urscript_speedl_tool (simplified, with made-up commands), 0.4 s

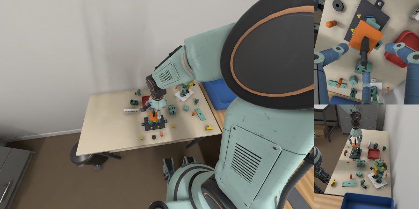R 2 561 305, 0 100 1, -16 -1 99, 76, tips 0 -46 147, 40 23 147, -40 23 146. Base. Camera 705, 0 85 53, 100 0 0

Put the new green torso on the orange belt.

speedl(in_tool([-0.183, 0.077, 0.061, 0.00, 0.00, -0.08]), a=5)
rq_move(117)
set_thumb([0.000, 0.000, 0.000])
set_index([0.000, 0.000, 0.000])
set_middle([0.000, 0.000, 0.000])
set_base([0.000, 0.000, 0.000])
